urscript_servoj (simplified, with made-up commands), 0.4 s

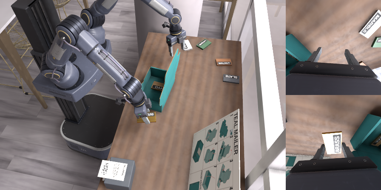R joints -19 39 -34 93 14 37 -40, 554 -239 122, 24 9 -97, -37 93 0, 55. L joints -17 46 -38 87 17 43 -55, 557 268 97, 14 -6 -99, 54 84 3, 78. Torso joints 522. Base. Camera 810 -831 1112, -26 56 -79, 93 36 -5
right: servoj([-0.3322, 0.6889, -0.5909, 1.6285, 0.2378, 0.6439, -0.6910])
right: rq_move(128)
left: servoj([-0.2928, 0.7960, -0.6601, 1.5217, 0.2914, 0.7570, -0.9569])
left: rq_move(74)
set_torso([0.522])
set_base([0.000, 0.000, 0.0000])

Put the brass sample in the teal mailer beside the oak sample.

right: servoj([-0.6759, 0.7338, -0.7204, 1.7867, 0.2554, 0.5457, -0.2856])
right: rq_move(151)
left: servoj([0.0046, 0.8464, -0.5716, 1.2656, 0.2384, 0.9369, -1.3366])
left: rq_move(67)
set_base([0.000, 0.000, 0.0002])
